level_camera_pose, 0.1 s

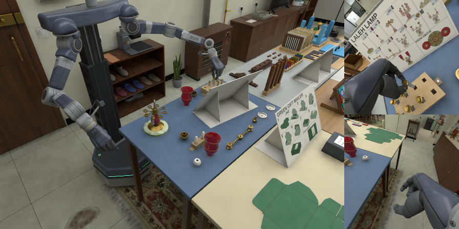R -273 764 721, 32 91 25, 60 1 -80, 24, tips 15 19 124, 15 74 125, 7 44 74, -10 40 66, -21 39 59. L 306 790 1408, 1 100 -1, -54 1 84, 1, tips 15 -35 124, 17 -57 125, 6 -44 67, -10 -40 60, -21 -40 54. Base. Camera 917, 0 63 78, 100 0 0
R432691430532591525560501420024t500500500i500500500m500500500r500500500l500500500 L576698602501600499446501584001t500500500i500500500m500500500r500500500l500500500 B500500500

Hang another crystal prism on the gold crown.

Ri500501500r500500499 L571689597500600500456501590000t502485494i502515494m500500498r500499498l500500499
